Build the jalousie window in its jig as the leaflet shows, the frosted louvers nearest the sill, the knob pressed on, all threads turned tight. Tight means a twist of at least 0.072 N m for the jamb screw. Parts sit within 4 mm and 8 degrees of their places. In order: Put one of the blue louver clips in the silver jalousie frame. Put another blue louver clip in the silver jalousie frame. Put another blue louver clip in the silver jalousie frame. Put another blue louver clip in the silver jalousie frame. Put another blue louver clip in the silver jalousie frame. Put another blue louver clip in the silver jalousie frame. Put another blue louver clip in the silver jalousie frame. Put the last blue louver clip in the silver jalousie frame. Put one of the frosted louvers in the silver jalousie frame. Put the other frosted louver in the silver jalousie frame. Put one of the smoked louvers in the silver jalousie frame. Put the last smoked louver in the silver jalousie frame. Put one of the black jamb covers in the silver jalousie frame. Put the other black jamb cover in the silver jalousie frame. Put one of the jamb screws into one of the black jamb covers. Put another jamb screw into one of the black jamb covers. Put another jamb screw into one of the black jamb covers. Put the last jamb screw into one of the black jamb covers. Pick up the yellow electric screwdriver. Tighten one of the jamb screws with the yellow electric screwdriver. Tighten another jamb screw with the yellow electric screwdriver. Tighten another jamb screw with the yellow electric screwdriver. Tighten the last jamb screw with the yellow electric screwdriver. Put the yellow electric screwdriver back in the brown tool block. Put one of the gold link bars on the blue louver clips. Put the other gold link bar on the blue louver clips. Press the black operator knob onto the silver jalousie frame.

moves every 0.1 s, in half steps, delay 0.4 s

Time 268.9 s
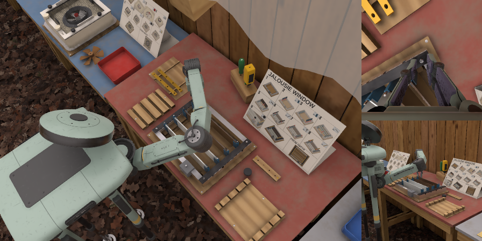C558 R474864507500600501598500518022e479813416

R500454500500498500500
R500428502500494500500
R505414503500492500500
R513406506500492500500
R522408509498490500539
R533414515498490500500
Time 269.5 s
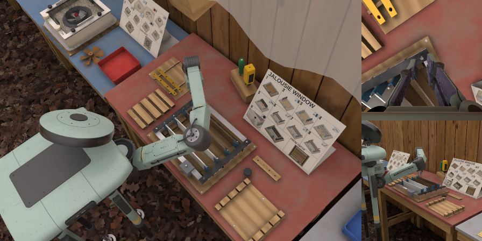C558 R474855507500600501598500520023e477809417

R548420521498490500500
R561432526500490500500
R570446531500490500500
R570458531498492500500
R563466528500492498500
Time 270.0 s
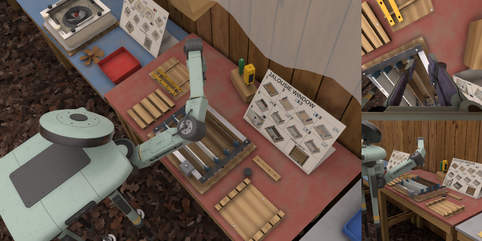C558 R480833509499600500596500527033e473802423

R546478521500494498500
R533484513e471488543
R517492507e479488522
hold
hold
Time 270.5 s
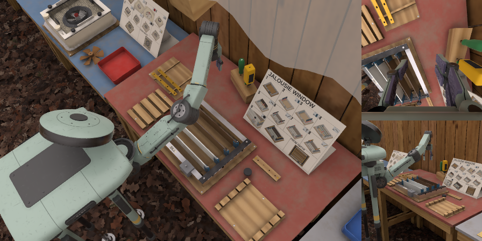C558 R498819517498600500593502536062e465799444

hold
hold
B500499500
R502500500 B506495500
R502500500 B517487500
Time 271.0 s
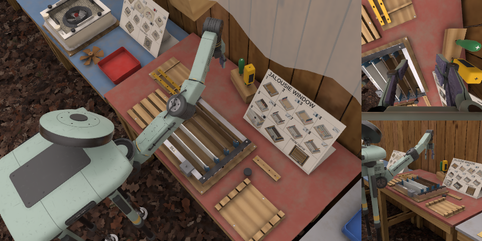C558 R500818518499600500593501536061e462798447

B530477500
B539470500
B544466500
B546465500
B543467500
B536472499
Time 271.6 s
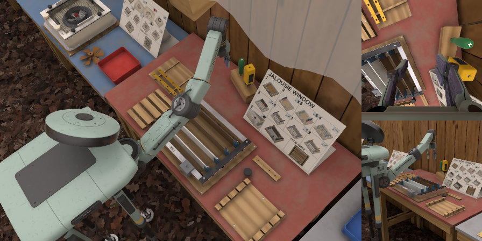C558 R511818518499600500593501536062e476798448

B527479499
B514489500
hold
hold
hold
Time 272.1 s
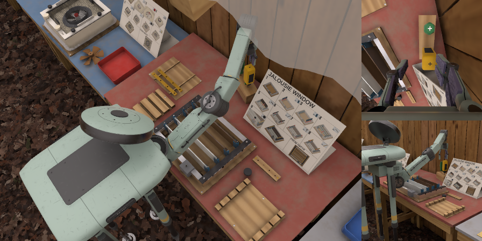C558 R538819519498600500593502535062e500798448

hold
hold
hold
hold
R500520500
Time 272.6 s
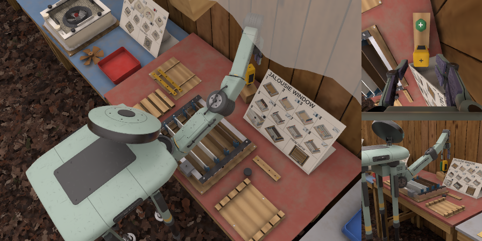C558 R542818519499600500593501536062e504798448

R498540498
R497550496502500500500
R497552496
R500554498
R500554500
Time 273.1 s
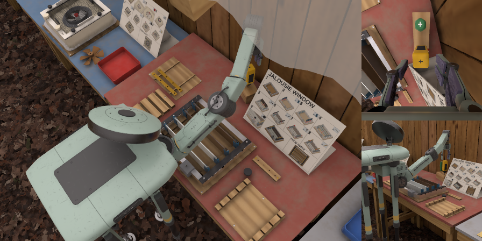C558 R542823519499600500593501535062e506799445

R500554500
R498552500
R500544500
R500534500
R500518500
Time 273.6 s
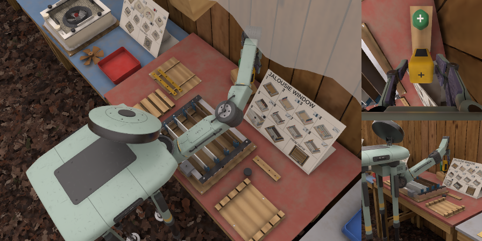C558 R541837519499600500593501536062e513804438

hold
hold
R500500500500500500470
hold
hold
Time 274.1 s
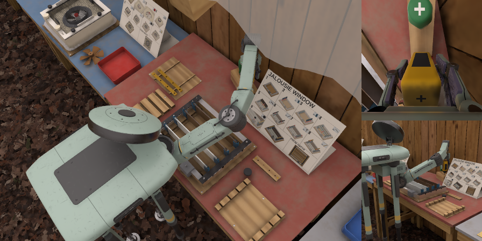C558 R541844519499600500594501535062e515807435

hold
hold
R500500500
hold
hold
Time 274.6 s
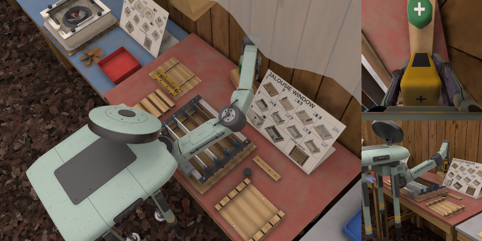C558 R541844519499600500594501535043e515807435

hold
hold
R500478500
R500452500
R500422500
